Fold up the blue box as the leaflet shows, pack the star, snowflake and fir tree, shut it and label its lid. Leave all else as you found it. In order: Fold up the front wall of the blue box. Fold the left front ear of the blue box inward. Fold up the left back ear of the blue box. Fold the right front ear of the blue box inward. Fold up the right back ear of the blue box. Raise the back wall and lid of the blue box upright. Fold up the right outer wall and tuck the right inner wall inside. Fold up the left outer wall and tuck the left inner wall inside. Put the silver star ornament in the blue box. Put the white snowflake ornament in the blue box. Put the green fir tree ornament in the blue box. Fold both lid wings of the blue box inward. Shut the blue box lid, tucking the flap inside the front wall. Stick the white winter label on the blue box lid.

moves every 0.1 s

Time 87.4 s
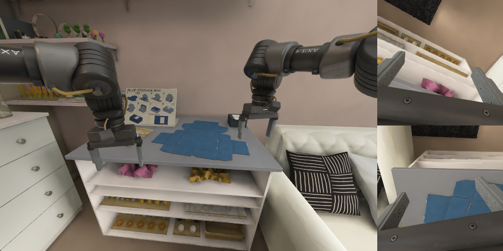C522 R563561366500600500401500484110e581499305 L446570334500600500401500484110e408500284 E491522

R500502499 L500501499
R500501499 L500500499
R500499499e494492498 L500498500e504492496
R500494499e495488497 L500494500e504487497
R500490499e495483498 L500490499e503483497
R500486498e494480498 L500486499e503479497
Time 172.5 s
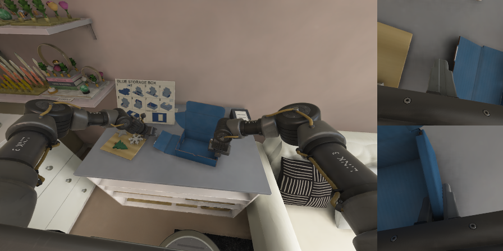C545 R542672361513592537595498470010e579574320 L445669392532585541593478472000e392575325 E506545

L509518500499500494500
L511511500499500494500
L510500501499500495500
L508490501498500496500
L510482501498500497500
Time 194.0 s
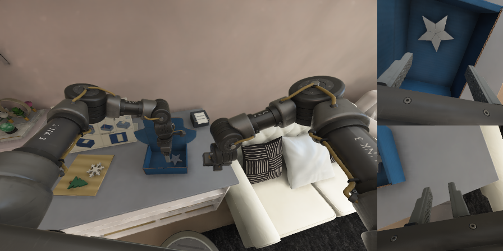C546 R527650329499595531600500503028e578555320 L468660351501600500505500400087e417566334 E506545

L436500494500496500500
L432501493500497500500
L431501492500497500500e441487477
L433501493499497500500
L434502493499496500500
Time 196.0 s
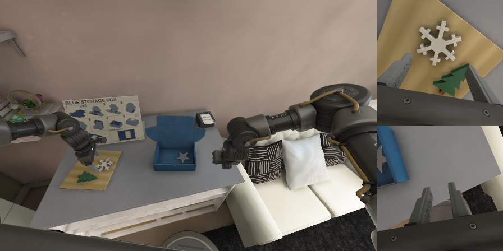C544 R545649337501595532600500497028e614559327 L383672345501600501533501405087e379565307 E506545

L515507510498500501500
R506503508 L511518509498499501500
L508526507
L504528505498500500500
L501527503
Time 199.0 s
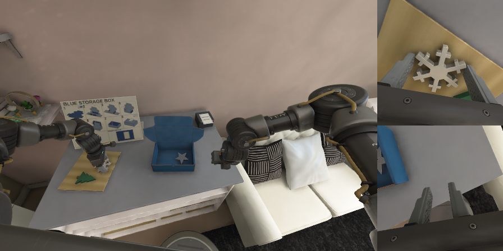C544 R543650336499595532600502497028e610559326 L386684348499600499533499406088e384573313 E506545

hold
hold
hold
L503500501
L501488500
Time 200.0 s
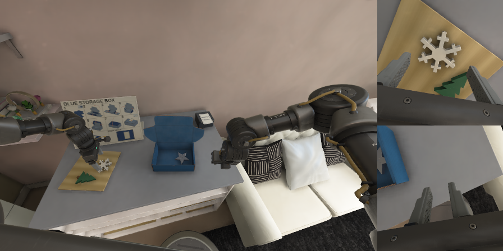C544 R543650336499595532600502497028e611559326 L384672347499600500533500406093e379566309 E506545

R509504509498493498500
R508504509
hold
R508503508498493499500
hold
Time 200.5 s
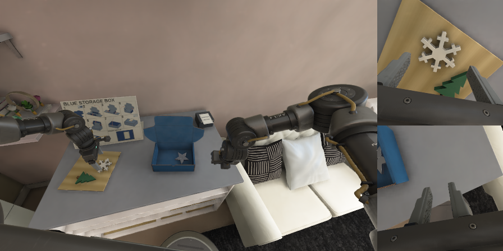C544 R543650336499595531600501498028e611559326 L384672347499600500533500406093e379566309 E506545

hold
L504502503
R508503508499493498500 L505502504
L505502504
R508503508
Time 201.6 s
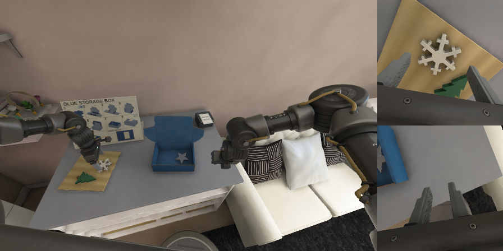C544 R543650336499595531600501499028e611559326 L384674348500600500533500406087e380567310 E506545

L500536502
R508503509 L502529502
hold
hold
R508503507499493498500
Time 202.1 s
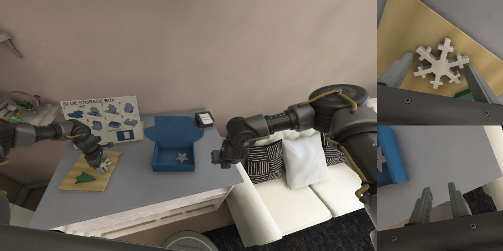C544 R543650336499595531600501499028e611559326 L384684347500600500533500405087e383572312 E506545

L503503501500499499475
R508504508
hold
R508503508498493499500
L504503502499500500500
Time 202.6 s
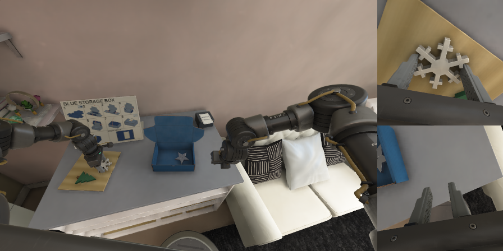C544 R543650336499595532600501500028e611559326 L384684347501600500533500406069e382572311 E506545

R509503508
hold
L502503502499500500492
hold
hold
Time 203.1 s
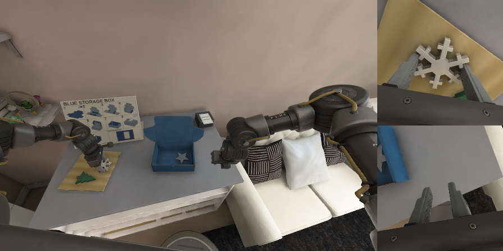C544 R543650336499595531600501501028e611559326 L384684348500600500533500405069e382572312 E506545

R508503508498493498500
hold
hold
L504490501
L506477502
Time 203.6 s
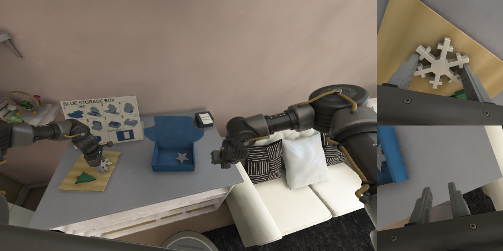C544 R543650336499595531600501501028e611559326 L384682347500600501533501405069e382571311 E506545

R508503508 L514471503499500499500
L526476505498502499500
L543481508498504500500
L557484512498506500500
L565486514499507500500
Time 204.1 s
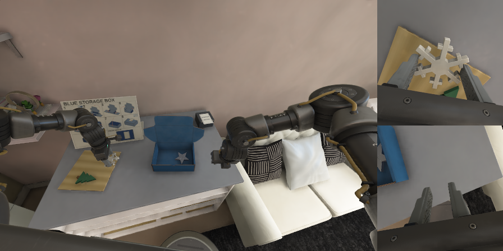C544 R543650337499595531600501501028e611559326 L398671349500600500528500404069e384566315 E506545

R508503508499493498500 L568485515499507500500e494490494
R508503508 L567485513499507500500e494489495
L567486514499507500500e495489496
L566490513499507500500e496493498
L565492515499507500500e497492498
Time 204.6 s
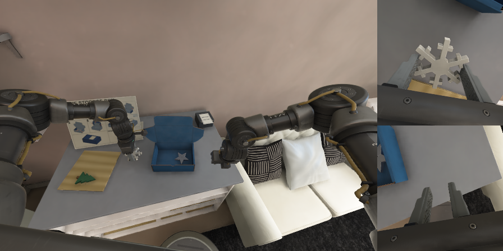C544 R543650337499595531600500502028e610558326 L432662354500600500516500401069e402563330 E506545

L567497515499507500500e498496499
R506502507 L568500516500507500500e500496500
L567505514500506500500e502499501
L565503515500506500500e503497501
L550505512500505500500e495496499
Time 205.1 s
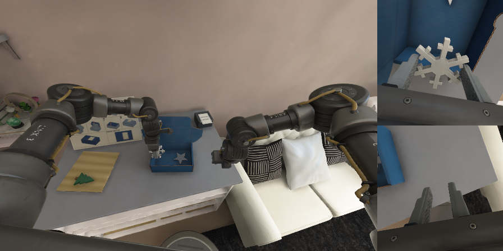C545 R542651336499595531600500503028e606559324 L462662358500600499506499400069e423566339 E506545

R496503503 L531507513
L512505510
R488500500499497499500
L489502498
L487500493
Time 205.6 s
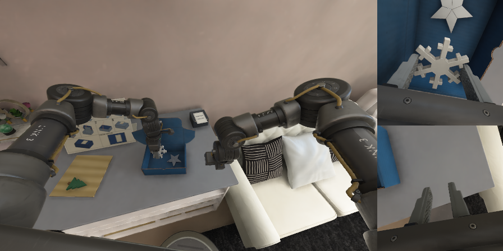C546 R528651330497596529600501507028e579556318 L455662354499600499505499400069e406566330 E506545

R482495492 L486498489
R488496494501501499500 L490498491500500498500
R498501499
L507502503
R512506506499501502500
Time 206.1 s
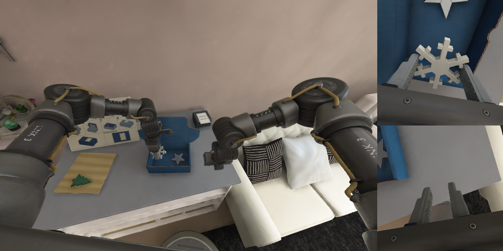C545 R532649332500595531600498507028e589556324 L460662355502600499505499400069e417566336 E506545

hold
R513505507499501502500
R510505506
R507505506 L508503506
hold
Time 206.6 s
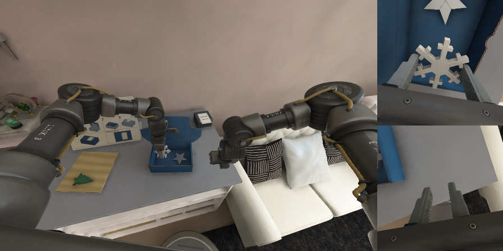C545 R539650335499595531600499505028e601558324 L466662358501600499505499400069e428566339 E506545

L503506505500501501500
R497502502499500501500 L503512506501501502500
R494501501 L500525504501501502500
R492500499500500500500 L496540502
L491547499
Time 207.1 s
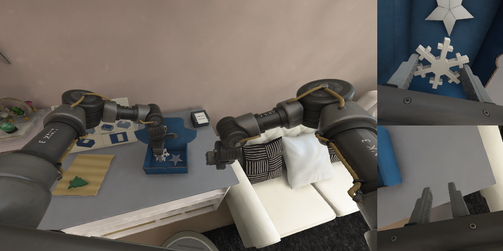C546 R529651330497595530600501505028e583556319 L458672354497600499503499400069e414571332 E506545

L489545497
L488534496
R492498496500501499500 L493525497
R500501500 L501515500501501500511
R507503503500502501500
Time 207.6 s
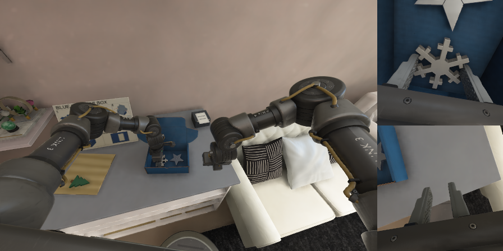C545 R529649331500595530600499504028e583555323 L458685355500600501503501400070e419582333 E506545

hold
L508503505499500501500
R508504504 L507503504
hold
hold
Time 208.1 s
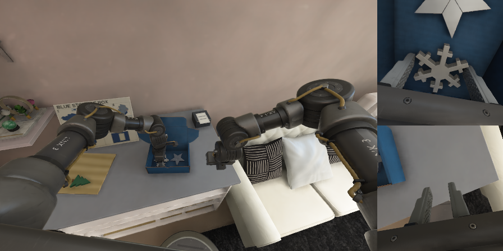C545 R533650331499595530600500503028e589556322 L461686356499600500503500400080e424582334 E506545

hold
R498501501500500500500
L496498500
L493484498
L492468496501499498500
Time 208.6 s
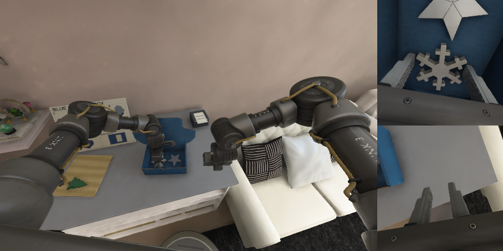C546 R527650329499595530600501503028e578555320 L455682352498600500503500400080e413580330 E506545

L493451496
L495445496500500499491
L491453496
L481471494499501500500
L464487488
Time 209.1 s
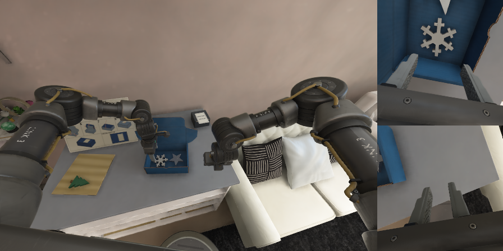C545 R529649330499595531600500503028e582555322 L450661351501600501503501400071e405566331 E506545

L448496483499501500500e442483475
L436502479499502500500
L429503477500502500500
R497500498 L427504475500502500500
L426506475500502500500
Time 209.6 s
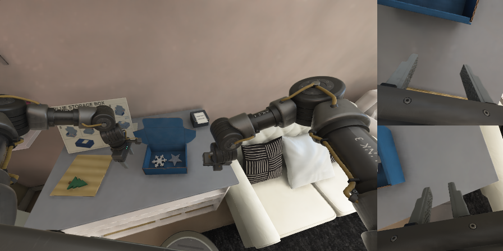C546 R527649329499595530600500503028e579555320 L417661339500600501500501400071e375562314 E506545

L430509478500502500500
L432511480499502500500
L433512481499502501500e461494451
L436512482500503501500e465495450
L438511484e467497447
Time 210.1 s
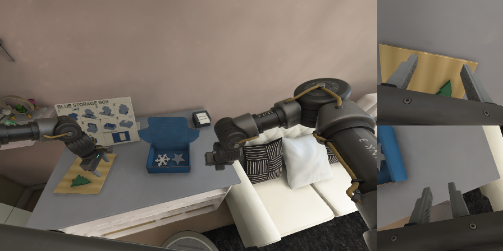C545 R533649332500595531600499503028e591556324 L389667332502600501496501400071e365563298 E506545

L439511484499502501500e470498447
L440510485499502501500
L445508486
L457505490499502502500
L474502495
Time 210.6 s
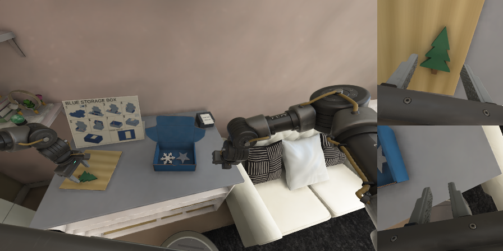C544 R545649337500595532600501497028e614559327 L371672329502600501492501400071e369563291 E506545

L490501500499501502500
hold
L500504501
hold
hold
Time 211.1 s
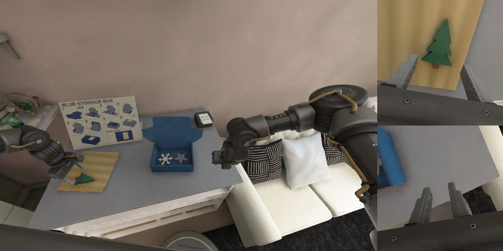C544 R543650336499595531600501498028e608559325 L363672326500600501492501400071e363563285 E506545

hold
hold
L507502502
hold
R511505510 L510501503
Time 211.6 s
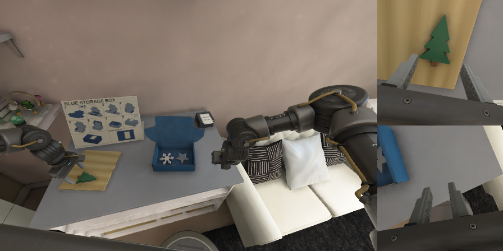C544 R544650336499595532600501497028e611559326 L366672327500600502492501400071e366563287 E506545

hold
hold
hold
L506518504498500499500
L509530507497501498500
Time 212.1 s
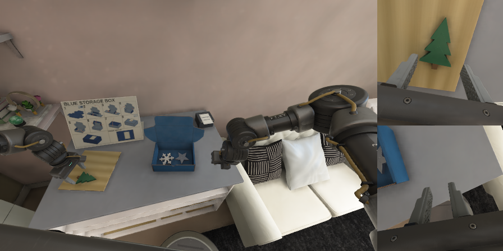C544 R543650336499595532600502497028e611559327 L367675328500600501491501400071e367563288 E506545

L510537507
L508533505
L506523502
hold
hold
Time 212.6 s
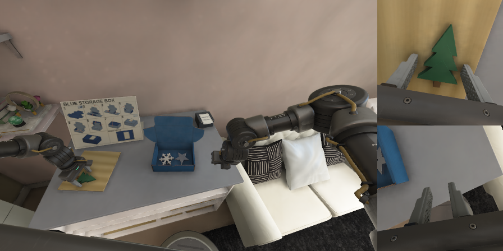C544 R543650336499595532600502497028e611559326 L367685328501600500490500400071e370569294 E506545

L505503501499499500475
R509504509
hold
hold
hold
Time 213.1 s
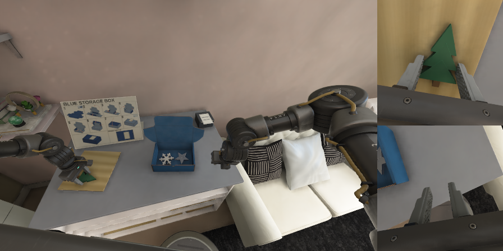C544 R543650336499595532600502497028e611559326 L367685328500600500490500400053e370569294 E506545

R508503508498493498500
R508503509 L505503500499499499492
hold
hold
R509503508499493499500
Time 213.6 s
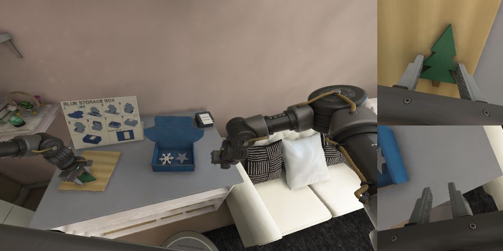C544 R543650336499595531600501498028e611559326 L367685328501600500490500400053e370569294 E506545

hold
R509503508498493498500
hold
R508503508
R508503508499493498500
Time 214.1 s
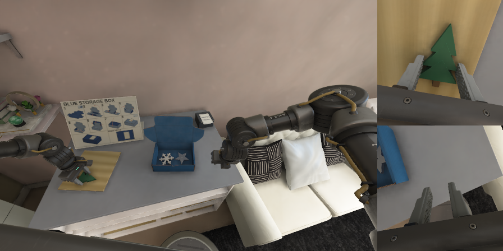C544 R543650336499595531600501499028e611559326 L367685328501600500491500400053e370569294 E506545

hold
hold
L506489503
R508504508498493499500 L509477504
L518472506
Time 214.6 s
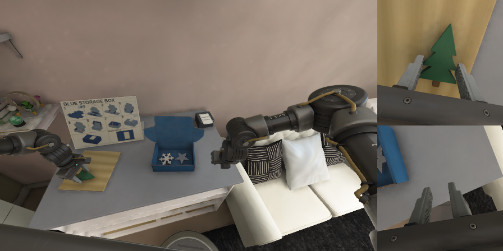C544 R543650337499595531600501500028e611559326 L368679329501600500491500400053e369567292 E506545

L530478508
L547484515e494492489
L560488520498500500500
L569489522
R509504509498493498500 L571489523
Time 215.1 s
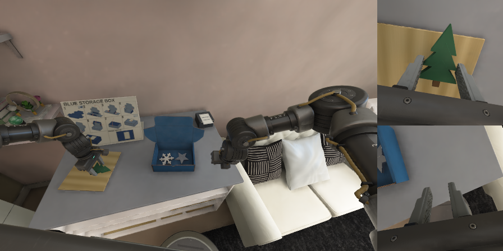C544 R543651336499595531600501500028e611560326 L392670335500600500490500401053e374563302 E506545

L570489522
L569488523
L568488523e501494502
L568489523e501491502
L568491524
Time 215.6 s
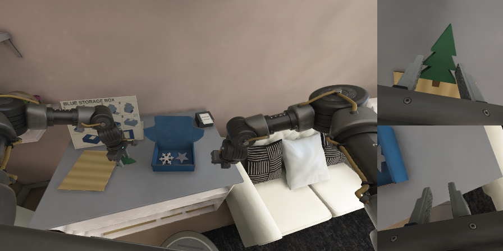C544 R543650337499595531600501500028e611559326 L424663344501600499492499400053e393562323 E506545

L571493525
R508503507499493498500 L572496525
L573499524
L572502524
L570504524
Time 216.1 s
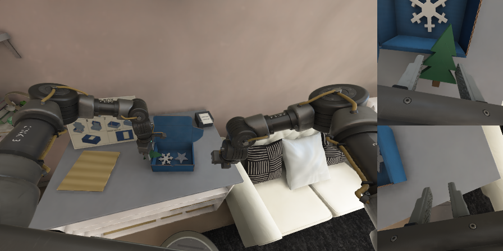C544 R543650336499595531600500501028e609559325 L456661353501600498492499400053e417564337 E506545

L569505525
R500502505 L562507528501500500500e511497504
L546507527501498500500e499495500
L530505523502498500500e488492498
L510503512
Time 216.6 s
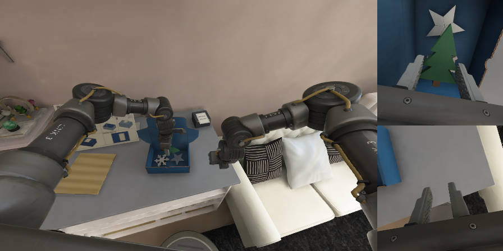C545 R534651332498595530600500506028e591557320 L471663359499600500493499400053e428567336 E506545

L496501502
R483496494500500499500
L484498492500500498500
R487497494 L489499492
R499502500500501500500 L501501496
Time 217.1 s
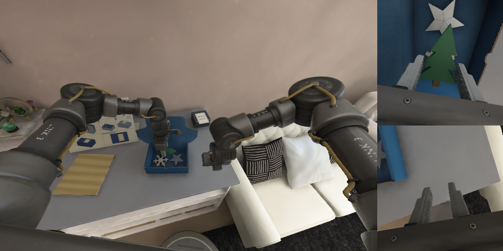C545 R528649330500595530600498507028e583555322 L467662357501600500493500400053e421566336 E506545

R509505504 L510502500499501501500
L514503503
R514506507499501502500 L514503505499501501500
L512504505499501501500
R509505506499501502500 L510503504
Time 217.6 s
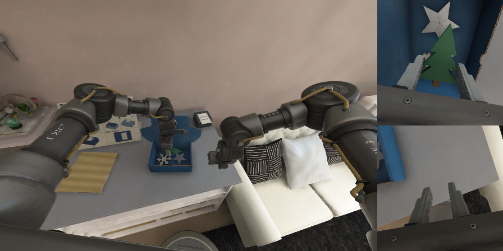C545 R537650334500595530600499505028e599558324 L476662359501600500492500400053e437567341 E506545

hold
hold
hold
L494518500
L491534497500501500500
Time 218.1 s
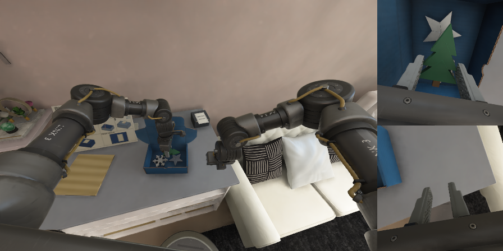C546 R530651330498596529600501504028e584557319 L469666355499600499491499400053e422568334 E506545

R487498497501500499500 L487545494
L486543495501501499500
R490498496501501499500 L490535496
R499500499 L497525498501501500511
R507503502 L505513502
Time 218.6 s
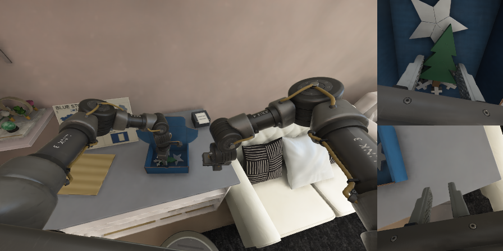C545 R529649330500595531600499503028e583556322 L467682354500600500489500401055e426579334 E506545

R510504504 L509506504
hold
hold
hold
hold
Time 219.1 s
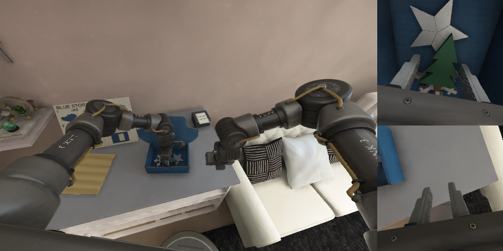C545 R531650331499595530600500503028e587557321 L470683355499600500489499401064e430581334 E506545

L499502501
R496500499500500500500
hold
hold
L494484497
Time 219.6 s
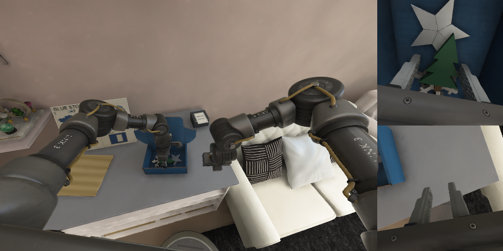C546 R527650329499595530600500503028e579555321 L465682353500600500489500401064e422580332 E506545

L498467498500499499500
L500450500501498499500
R506503502 L498448498500496499500
L491458496501489498500
L481475492502481497500
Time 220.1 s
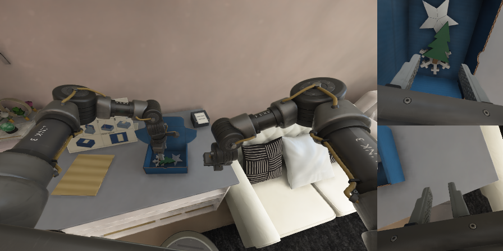C546 R528650329499595530600500503028e580556321 L462661351502600502499502400064e412567333 E506545

L469488488503471495500
L461491485504464494500
L456493483505460493500e444492475
R499500499 L457492483506459493500
L460492484505459494500
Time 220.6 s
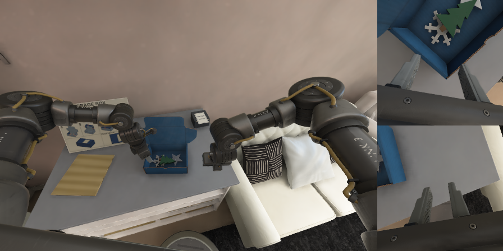C546 R528649329499595530600500503028e580555321 L444656344508599514557507418064e388565323 E506545

L463492485505460494500
L463493486504460494500
L463493487505460494500
L463493487505460494500
L464493487504461495500
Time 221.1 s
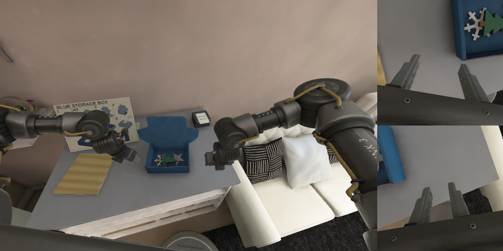C545 R532649331500595531600499503028e588556322 L428652338506596527596502473064e374565311 E506545

L471494489503467496500e466490464
L480495493502475497500e471490467
L493498498501486499500e475493472
L502500502e477494474
hold
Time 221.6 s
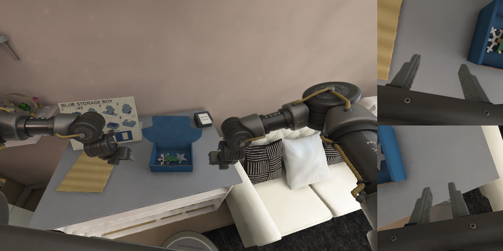C544 R540649335500595531600499503028e603557326 L426650338501595532600498502064e381563314 E506545

L511501506499500501500
hold
hold
R507507509 B495500504
R507506511498492499500 B483500515
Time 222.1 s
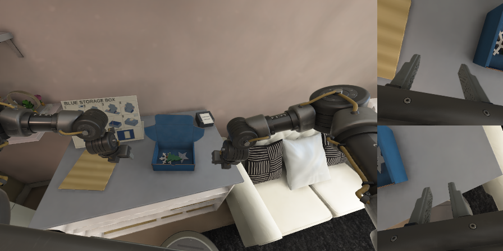C545 R543650335499595531600502497028e610559324 L425650340498595532600501504064e386562317 E506545

R504503508498490498500 L532503504498504498500 B468499528
R498499502499490497500 L530502498498505497500 B459499535
B459499533
R482496494500498498500 L487502492500500498500 B469499524
R480497496500503499500e464483507 L469504493501496498500 B486500512
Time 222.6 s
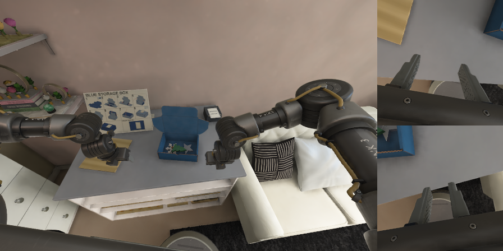C545 R528650331498595530600501505028e581556322 L417648334500595530600500500064e362563307 E506545

R482498497501504499500e479484503 L472506498501497498500
R491500499
L499502502
hold
L513497503
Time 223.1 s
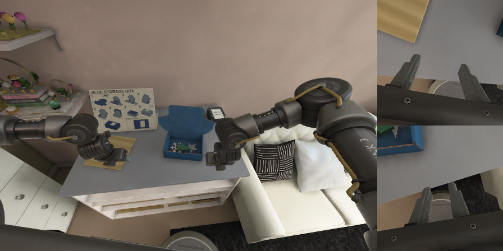C545 R536649333501595532600498503028e595556326 L423650336502595532600497502064e374563308 E506545

hold
hold
hold
R513509512
R509506510497493500500 L529500507
